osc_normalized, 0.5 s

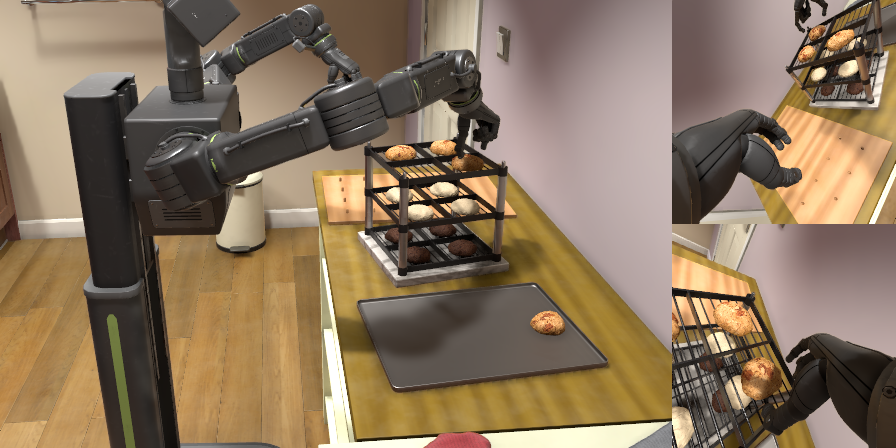R 596 27 1106, 0 -1 -100, 71 71 0, 42, tips 13 2 99, 13 77 100, 5 37 59, -8 33 52, -18 33 47. L 353 393 1127, 0 0 -100, -95 32 0, 33, tips 12 -17 105, 20 -62 105, 5 -62 105, -8 -34 55, -18 -33 50. Camera 319 -1362 1551, 0 92 -39, 100 -1 -1

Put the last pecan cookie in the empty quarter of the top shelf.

[0.174, -0.467, -0.132, 0.001, 0.004, -0.542, -0.07, 0.001, -0.006, -0.003, 0.000, 0.000, 0.000, 0.000, 0.000, 0.006, 0.000, 0.005, 0.014, 0.007, -0.009, 0.011, 0.000, 0.000, 0.000, 0.000, 0.000, 0.000, 0.20, 0.000, 0.000, 0.000, 0.000, 0.000, 0.000, 0.000, 0.000, 0.000, 0.000, 0.000, 0.000, 0.000, 0.000, 0.000]
